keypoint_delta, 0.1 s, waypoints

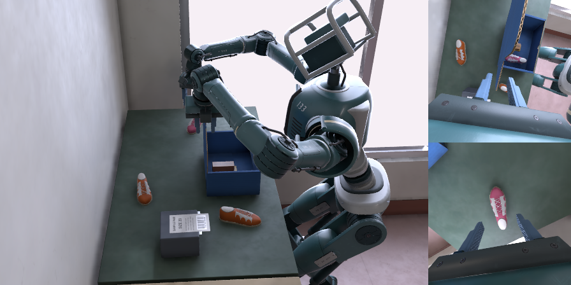R -77 968 1790, 0 100 1, -96 0 28, 71. L -28 787 1302, -1 94 33, 100 -1 4, 33. Base. Camera 1073, 0 54 84, 100 0 0

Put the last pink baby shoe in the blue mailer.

R500570498500501501500501500 L499500501501500498501500499 B500500500
